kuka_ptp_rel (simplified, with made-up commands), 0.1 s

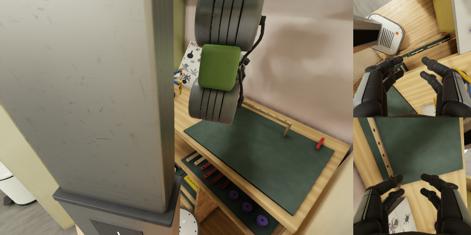R joints 8 -13 97 27 104 158 -26, 478 -279 189, -12 -10 -99, -60 80 0, 37, tips 18 -26 147, 18 26 147, -18 26 147, -18 -26 147. L joints -3 -60 87 91 114 158 -40, 337 171 157, 2 -5 -100, 91 41 0, 39, tips 18 27 147, 18 -27 146, -18 -27 147, -18 27 146. Torso joints 747. Base. Camera -315 -180 558, 79 17 -60, 21 -98 0

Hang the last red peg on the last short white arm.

R: PTP_REL {A1 3.90, A2 -1.71, A3 0.00, A4 2.08, A5 3.39, A6 -3.69, A7 -10.83}
R: GRIP(36.6)
L: PTP_REL {A1 0.00, A2 0.04, A3 0.01, A4 -0.05, A5 0.00, A6 0.00, A7 0.00}
L: GRIP(38.9)
